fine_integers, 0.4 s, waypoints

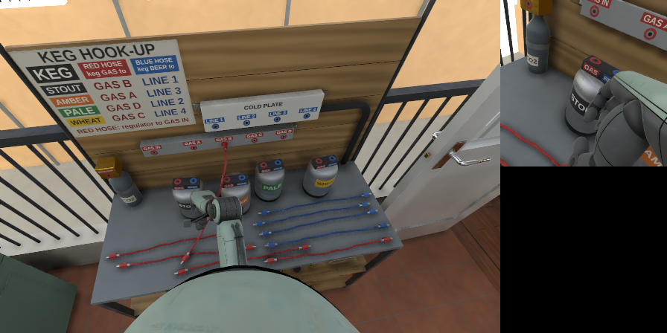R 521 155 163, -9 32 -94, 96 28 0, 14, tips 22 33 129, 23 80 130, 8 53 90, -14 48 80. Base. Camera 106 -7 953, 63 -5 -78, -9 -100 0
52101,15512,16350,-17193,-22848,-2978,1372,2198,3339,12888,2332,7986,13004,807,5255,8951,-1360,4846,7972,0,0,0

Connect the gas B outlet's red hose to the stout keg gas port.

45192,20248,5102,-11394,-26041,-1846,1376,2205,3253,12859,2333,7976,13007,807,5265,8883,-1360,4846,7982,-5,0,2
